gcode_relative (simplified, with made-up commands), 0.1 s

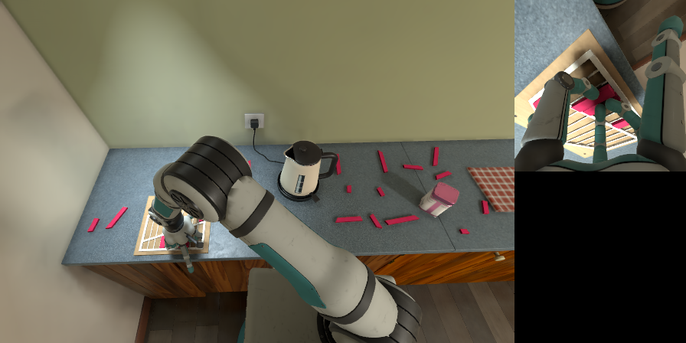R 323 474 22, 2 0 -100, -8 100 0, 17, tips 0 -17 133, 107 -35 135, 9 13 133, -10 13 133, -109 -36 133. Base. Camera 14 195 904, 59 3 -81, 6 -100 0

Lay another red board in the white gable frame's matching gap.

G91 G1 X-0.1 Y-0.2 Z-0.6 A0.0 B0.0 C0.0 S15.2
M100 (index) -1.0 1.0 1.0
